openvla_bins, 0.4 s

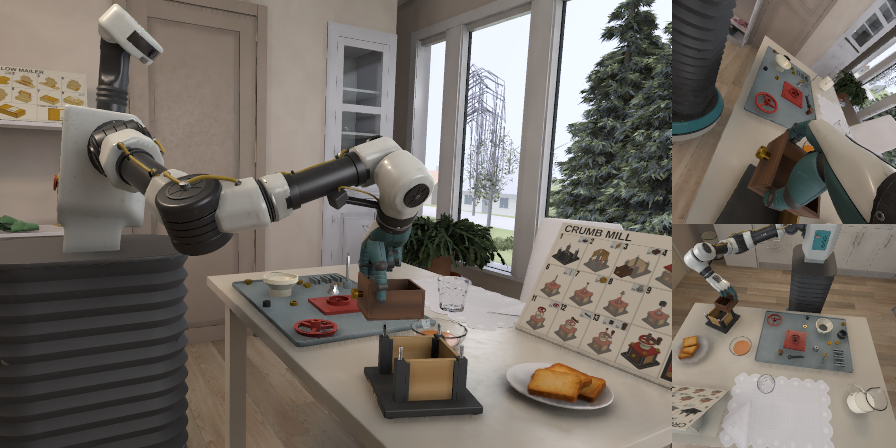R 69 115 842, -1 99 13, -17 -13 98, 78, tips 15 2 125, 24 95 125, 6 95 125, -10 42 56, -22 41 51. Base. Camera 1143, 3 -99 -12

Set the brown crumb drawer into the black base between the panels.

130 157 97 127 132 128 167 128 128 128 128 128 128 128 128 128 128 128 128 128 128 128 128 128 128
